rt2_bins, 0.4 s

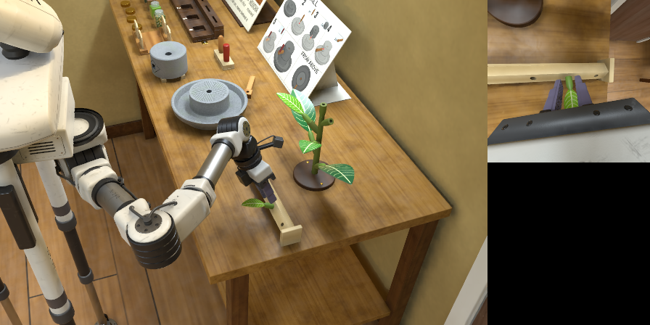R 685 -66 80, 37 -15 -91, 31 -91 28, 24. Base. Camera 416 -1002 1088, 16 72 -68, 98 -21 1

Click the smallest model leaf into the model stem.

0 128 123 112 128 128 128 198 128 128 128
